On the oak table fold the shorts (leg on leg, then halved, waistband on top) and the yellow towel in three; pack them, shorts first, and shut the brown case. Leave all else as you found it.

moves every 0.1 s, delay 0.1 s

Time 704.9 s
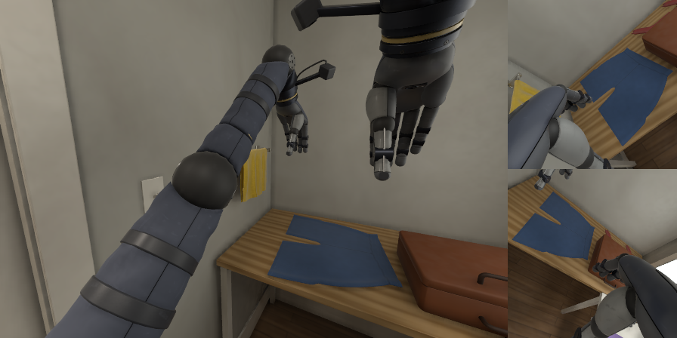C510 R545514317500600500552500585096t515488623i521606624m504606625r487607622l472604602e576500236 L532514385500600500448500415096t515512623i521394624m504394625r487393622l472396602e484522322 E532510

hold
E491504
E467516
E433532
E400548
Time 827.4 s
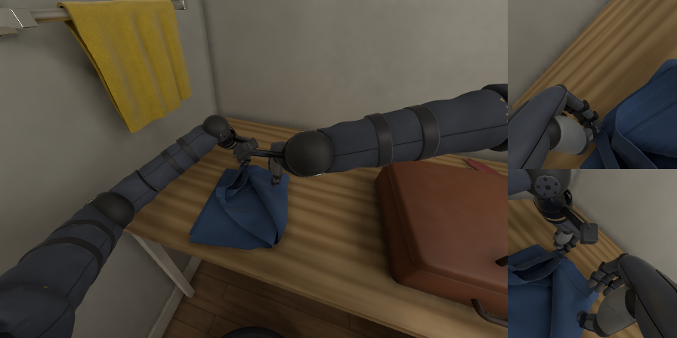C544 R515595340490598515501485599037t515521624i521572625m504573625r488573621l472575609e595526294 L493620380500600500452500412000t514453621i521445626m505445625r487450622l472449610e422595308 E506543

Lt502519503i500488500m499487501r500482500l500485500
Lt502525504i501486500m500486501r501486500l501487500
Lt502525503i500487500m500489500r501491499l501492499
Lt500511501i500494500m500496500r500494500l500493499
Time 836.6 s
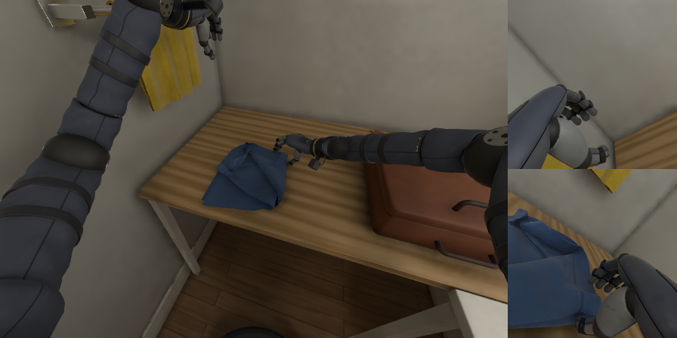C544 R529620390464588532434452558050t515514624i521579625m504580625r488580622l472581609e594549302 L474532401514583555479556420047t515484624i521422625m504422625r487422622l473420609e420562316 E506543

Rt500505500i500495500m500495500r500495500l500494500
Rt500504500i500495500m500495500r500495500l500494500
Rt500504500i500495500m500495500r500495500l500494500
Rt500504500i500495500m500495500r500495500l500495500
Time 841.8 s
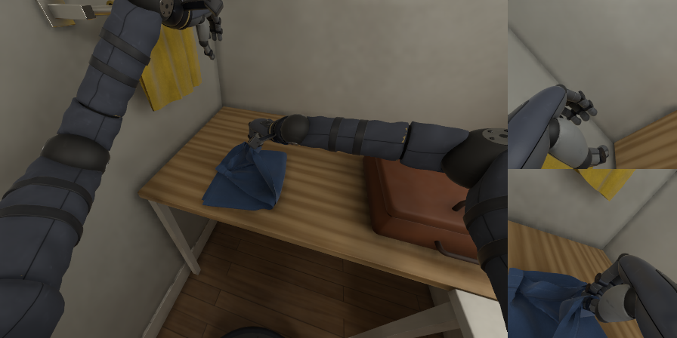C544 R499602382481593530450464579000t514540625i522550626m502550625r488547622l472549609e587551305 L474532401514583555479556420047t515484624i521422625m504422625r487422622l473420609e420562316 E506543

R482504497495497497500
R482506497495497497500
R482507498496498497500
R482507498496498497500
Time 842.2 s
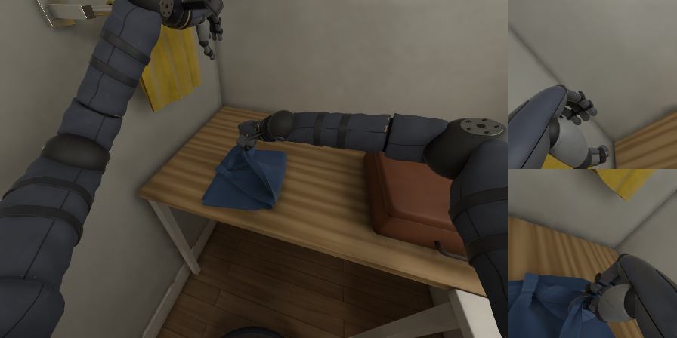C544 R492604380484596523445472579000t514540625i522551626m502550625r488547622l472549609e578549308 L474532401514583555479556420047t515484624i521422625m504422625r487422622l473420609e420562316 E506543

R483508498496497497500
R485508498496497497500
R486509498496497497500
R486509498496497497500
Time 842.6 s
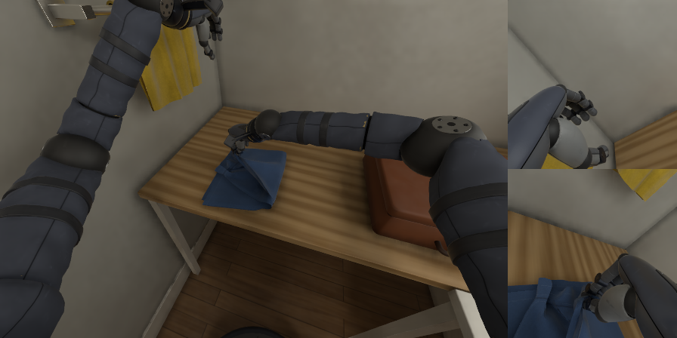C544 R485608379488598517441479578000t514540625i522551626m502550625r488547622l472549609e571550309 L474532401514583555479556420047t515484624i521422625m504422625r487422622l473420609e420562316 E506543

R486511498496496497500
R487512499496496497500
R489512499496496497500
R490512499497496498500
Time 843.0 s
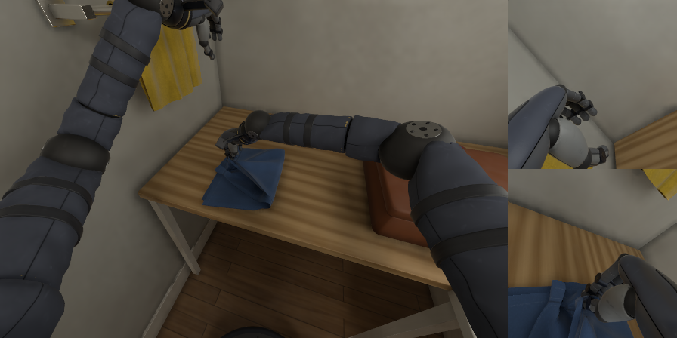C544 R479613378492599510436487576000t514540625i522551626m502550625r488547622l472549609e563554310 L474532401514583555479556420047t515484624i521422625m504422625r487422622l473420609e420562316 E506543

R492511499497497498500
R495508500498498498500
R496505499
hold
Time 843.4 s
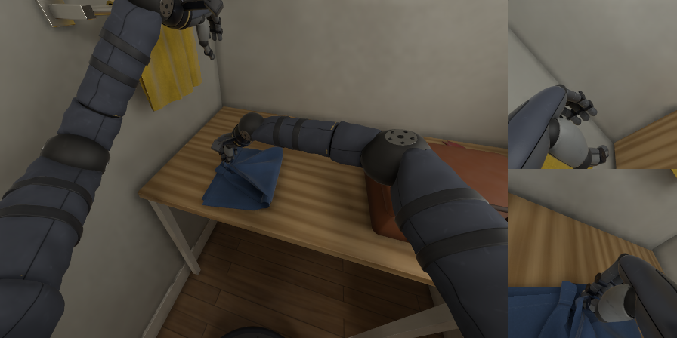C544 R477617378494600506432492573000t514540625i522551626m502550625r488547622l472549609e559557311 L474532401514583555479556420047t515484624i521422625m504422625r487422622l473420609e420562316 E506543

hold
hold
R500501500
R500503499
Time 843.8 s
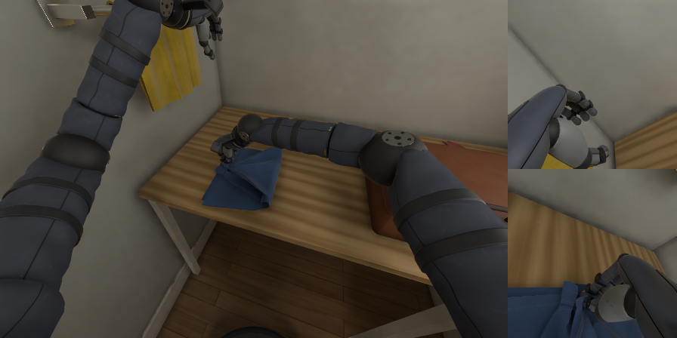C544 R476617378494600506433491573000t514540625i522551626m502550625r488547622l472549609e559557311 L474532401514583555479556420047t515484624i521422625m504422625r487422622l473420609e420562316 E506543

R500504498
R500504497
hold
hold
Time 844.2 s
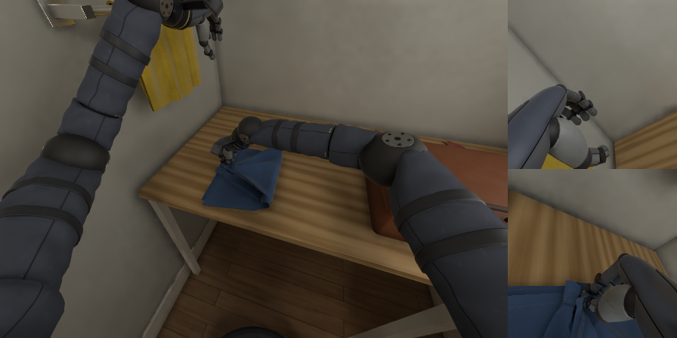C544 R476619377494600506433491573000t514540625i522551626m502550625r488547622l472549609e560557311 L474532401514583555479556420047t515484624i521422625m504422625r487422622l473420609e420562316 E506543

hold
Rt507540477i496477488m503490494r500502500l500502500
Rt504519491i498495497m502501498r499509500l499509501
Rt502493499i499512500m501516501r499519500l499520501
Rt501483500i499518499m499513499r500515500l500520500
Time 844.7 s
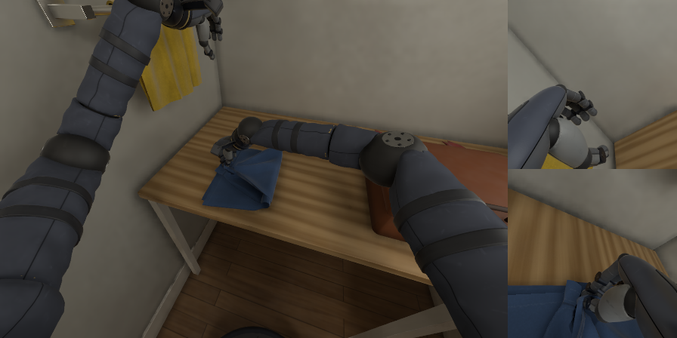C544 R476619377494600506433491573000t513541623i521555626m504556625r487557622l471559610e560557311 L474532401514583555479556420047t515484624i521422625m504422625r487422622l473420609e420562316 E506543

Rt502479501i499518499m500516500l501512499
Rt501483500i500511499r501507500l501506499
Rt501489499i500503500m500505500
Rt500499500i500499500m500499500
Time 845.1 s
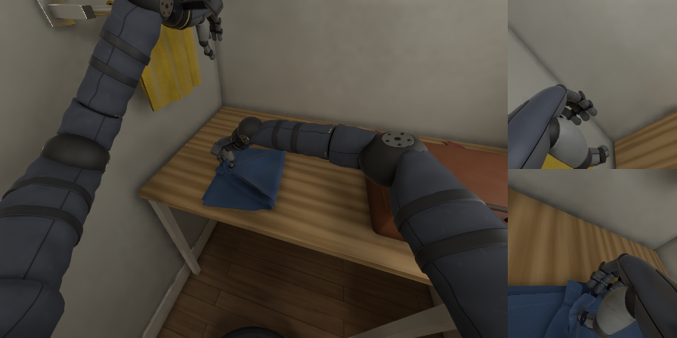C544 R476619377494600506433491573038t515519624i521572625m504572625r488569622l472572609e560557311 L474532401514583555479556420047t515484624i521422625m504422625r487422622l473420609e420562316 E506543

Rt500505501i500501501m500499500r500499500l500498500
Rt500515499i500497500m500498500l500497500
Rt501523495i500492498m500496498r500498500
Rt502523493i500489497m500493498r500497500l501497500
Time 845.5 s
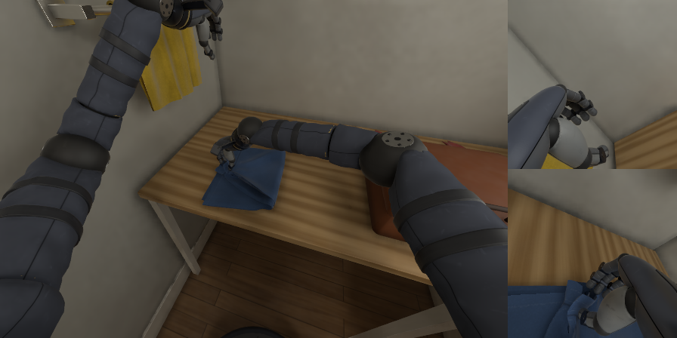C544 R476619377494600506433491573021t515532623i521568625m504569625r488568622l472570609e560557311 L474532401514583555479556420047t515484624i521422625m504422625r487422622l473420609e420562316 E506543

Rt501510497i500494499m500495499r500496500l501497500
Rt500498502i500500501r500496500l500496500
Rt499492504i500503502m500500501r500497500l500497500
R500498500t499491503i500503501m500502501r499500500l500499500
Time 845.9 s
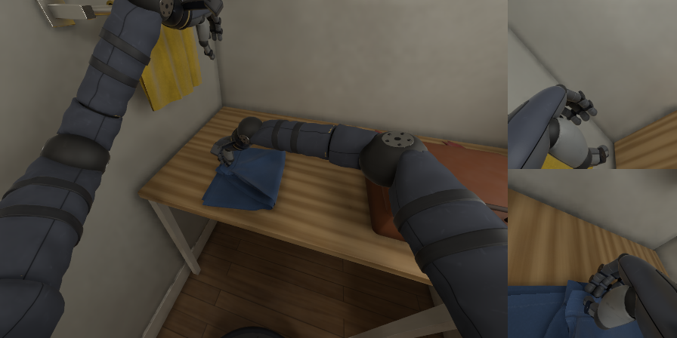C544 R476619377494600506433491573010t516539622i521564624m504564624r488564622l472566609e560557311 L474532401514583555479556420047t515484624i521422625m504422625r487422622l473420609e420562316 E506543

R500495500t499491502i500503501r500503500l500503500
R500489499500501500500t499485502i500507501m500507501r500509500l500509500
R500484498500502500500t500492501i500503500m500502500r500504500l500504500
R501481498501503500500t500489501i500508500m500508501r500508500l500509500
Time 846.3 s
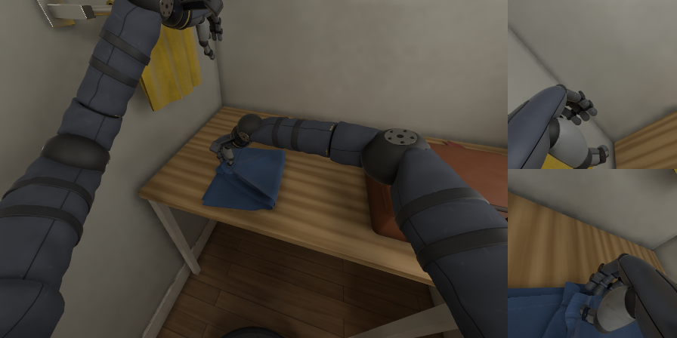C544 R476615377494600506434491574029t515526624i521569626m504569625r487570622l472572609e560555310 L474532401514583555479556420047t515484624i521422625m504422625r487422622l473420609e420562316 E506543

R502481498501503500500t500497500i500501500m500501500r500501500l500502500
R503482498501504501500t500493500i500506500m500506500r500506500l500506500
R504484498500505501500t500498500i500501500m500501500r500501500l500501500
R505485497500505500500t500495500i500505500m500505500r500505500l500504500
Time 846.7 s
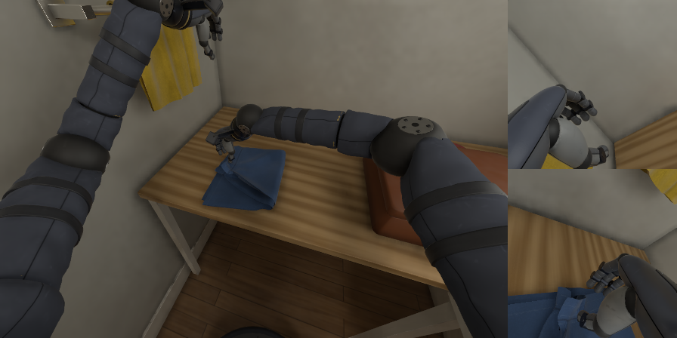C544 R477607376494599508438490578040t515519624i521574625m504574625r487575622l472577609e562549310 L474532401514583555479556420047t515484624i521422625m504422625r487422622l473420609e420562316 E506543

R507485497501505500500t500498500i500502500m500502500r500502500l500502500
R509485497501505500500t500497500i500503500m500504500r500504500l500504500
R511485496500505500500m500502500r500502500l500502500
R512486495500505500500t500497500i500503500m500503500r500503500l500502500
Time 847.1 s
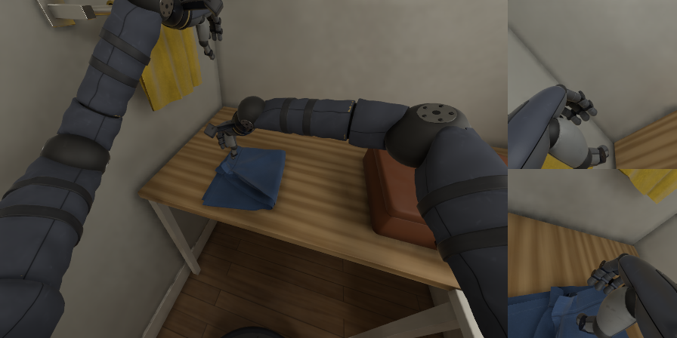C544 R481601375494599509444489582046t515516624i521577625m504578625r487578622l472581610e566544309 L474532401514583555479556420047t515484624i521422625m504422625r487422622l473420609e420562316 E506543

R514487495501506500500i500502500
R515488495501506500500t500497500i500502500m500502500r500502500l500502500
R517487495500505500500i500502500m500502500r500502500l500502500
R519488494500505501500t500498500i500502500l500502500
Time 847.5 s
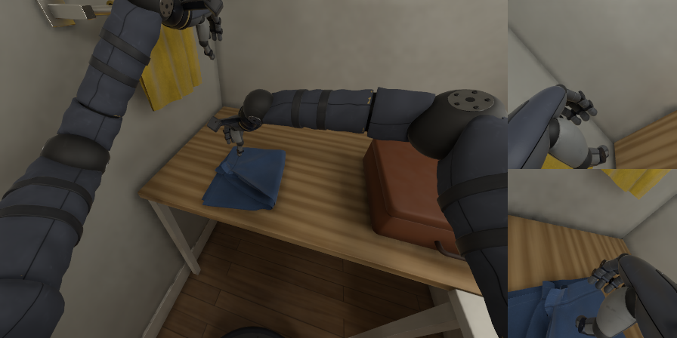C544 R488595373495599511451488586052t515514624i521580625m504580625r487581622l472582610e572538307 L474532401514583555479556420047t515484624i521422625m504422625r487422622l473420609e420562316 E506543

R520489493500505501500t500498500i500502500m500502500r500502500l500502500
R522490492500505500500i500502500
R524491493501505500500t500498500i500502500m500502500r500502500l501502500
R525492493501506500500
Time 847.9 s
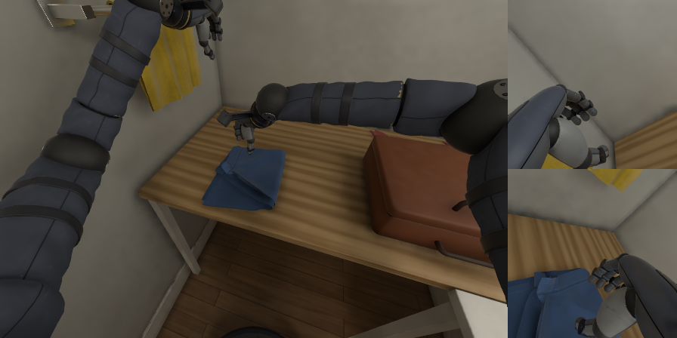C544 R497591370495599512458487590056t515512624i521582625m504582625r487583622l472585610e580534304 L474532401514583555479556420047t515484624i521422625m504422625r487422622l473420609e420562316 E506543

R526493492500506500500t500498500i500502500m500502500r500502500l500502500
R527494491500505500500
R529496491500505500500t501498500i500502500m500502500r500502500l500502500e523492487
R528496492500505500500
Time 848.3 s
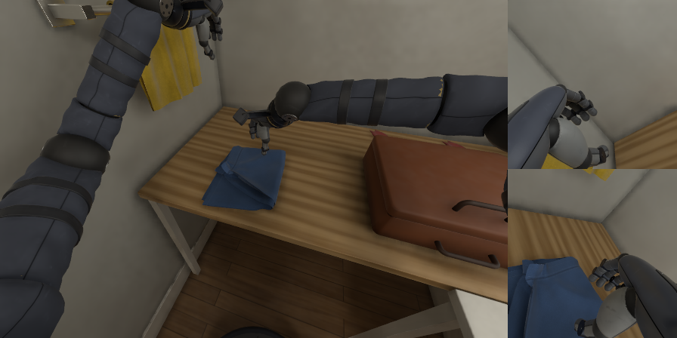C544 R509588366495599513466486593060t515510624i521584625m504584625r487585622l472588610e590531299 L474532401514583555479556420047t515484624i521422625m504422625r487422622l473420609e420562316 E506543

R525497493500504500500t500498500
R519499495500503500500t500499500
R512500496500502500500l500501499
R506500498
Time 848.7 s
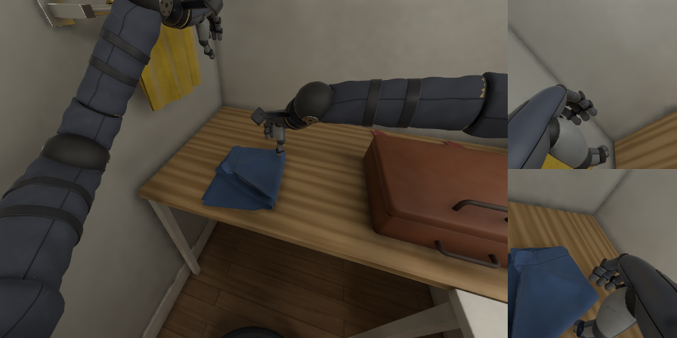C544 R517588364496599514470485594062t515508624i521585625m504585625r487585622l473588609e596530295 L474532401514583555479556420047t515484624i521422625m504422625r487422622l473420609e420562316 E506543

Rl500500499
hold
Rl500500501
Rt500499500i500501500m500501500r500502500l500499501
R499501501l500500501
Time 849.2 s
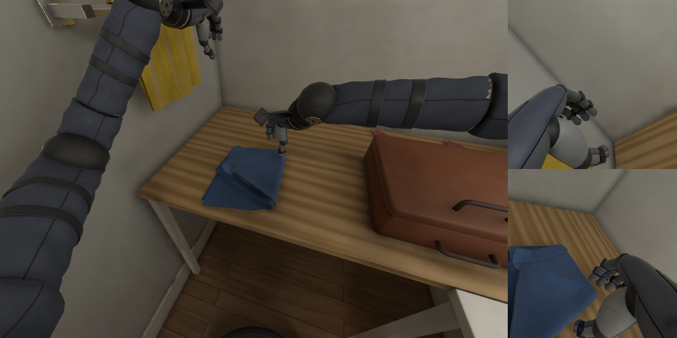C544 R517588364496599514470485594062t515508624i521585625m504585625r487586622l472589609e597530295 L474532401514583555479556420047t515484624i521422625m504422625r487422622l473420609e420562316 E506543

R497503502499500500500t500498500i500502500m500502500r500502500l500501500
R493506504498499499500t500497500i500503500m500503500r500503500l500505499
R489509505498498499500r500502500l500502499
R487513507498498499500t500494500i500505500m500505500r500505500l500505498
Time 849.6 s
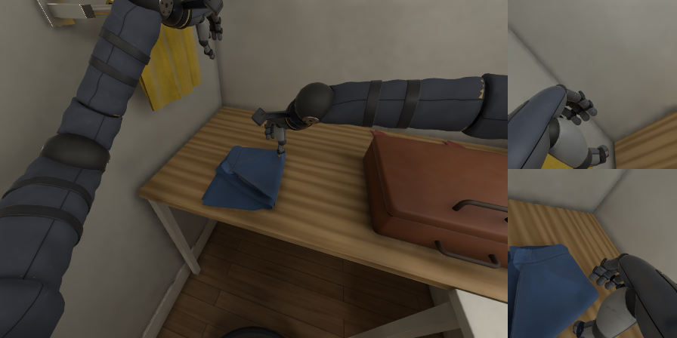C544 R515589365496599512469487594067t515506624i521588625m504588625r487589622l472590609e594531297 L474532401514583555479556420047t515484624i521422625m504422625r487422622l473420609e420562316 E506543

R486515508497498499500t500498500i500502500m500502500r500502500l500502499
R486516508497498499500t500493500i500507500m500507500r500507500l500505498
R487516507497497499500t500498500i500503500m500503500r500502500l500502500
R488517506497497499500t500492500i500508500m500508500r500507500l500505498
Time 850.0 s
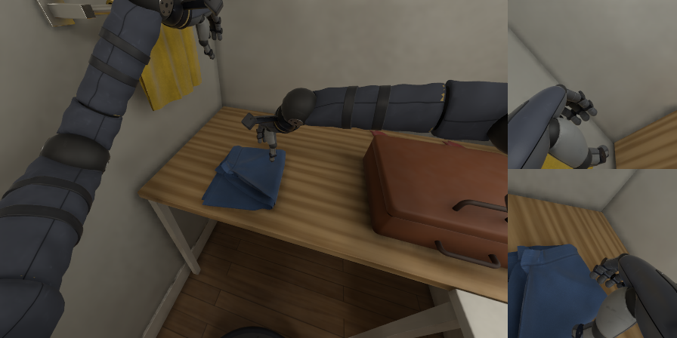C544 R510596368498600508466492594079t515500624i521594626m504594625r487594622l472595607e587535302 L474532401514583555479556420047t515484624i521422625m504422625r487422622l473420609e420562316 E506543

R489518506497498499500t500497500i500503500m500503500r500503500l500502499
R490519506497498499500t500492499i500506500m500508500r500508500l500507497
R492518506497498499500t500497500i500503500m500503500r500504500l499505498
R493519505498498499500t500495499i500504499m500505499r500505499l499506497
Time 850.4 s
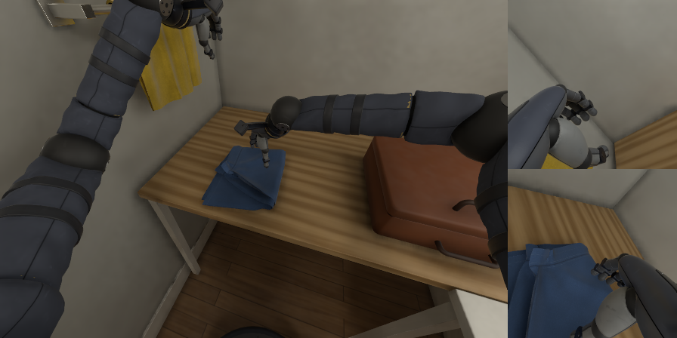C544 R505604371499600503463497593093t515493624i521601626m504601626r487601622l473598605e582540305 L474532401514583555479556420047t515484624i521422625m504422625r487422622l473420609e420562316 E506543

R493519504m500502500
R494520503l500502499
R495520503500500500500
R496520502
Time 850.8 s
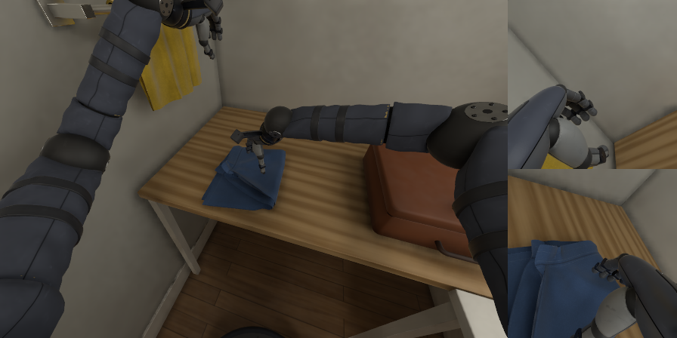C544 R502612372500600501461499592096t515490623i522603625m504603625r487604621l472603603e578545307 L474532401514583555479556420047t515484624i521422625m504422625r487422622l473420609e420562316 E506543

R497517502
R498513501
R499508500
R500504500
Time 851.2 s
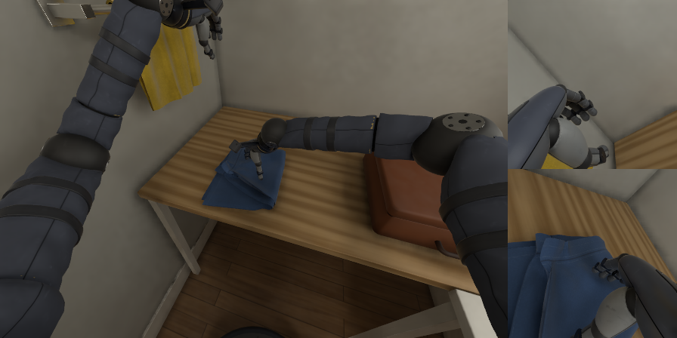C544 R501619373500600501461499592096t515490623i522603625m504603625r487604621l472603603e576548308 L474532401514583555479556420047t515484624i521422625m504422625r487422622l473420609e420562316 E506543

hold
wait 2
R500500500
R500501500
R500502500
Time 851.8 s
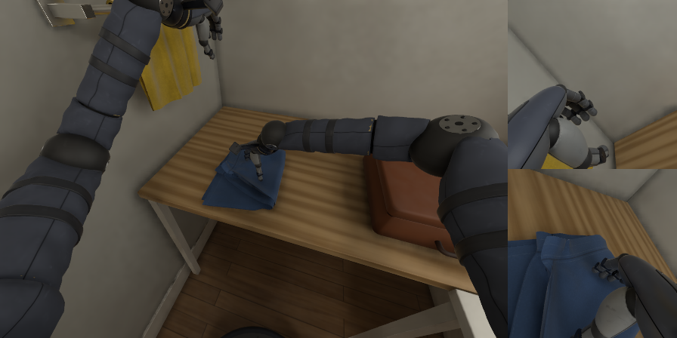C544 R501620373500600501461499592096t515490623i522603625m504603625r487604621l472603603e576549308 L474532401514583555479556420047t515484624i521422625m504422625r487422622l473420609e420562316 E506543

hold
R500501500
hold
R500501499
R500501499
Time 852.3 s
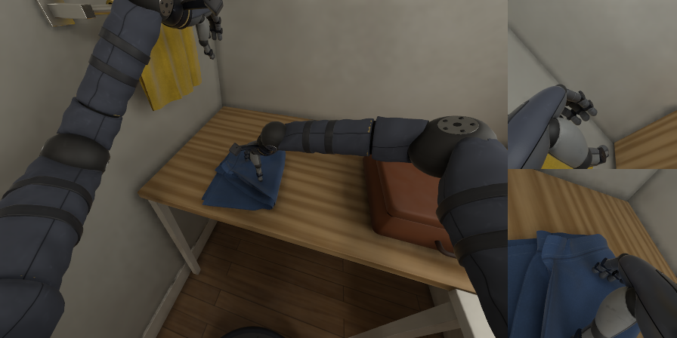C544 R501620373500600501461499592096t515490623i522603625m504603625r487604621l472603603e576549308 L474532401514583555479556420047t515484624i521422625m504422625r487422622l473420609e420562316 E506543

R501502500
hold
R500501500
hold
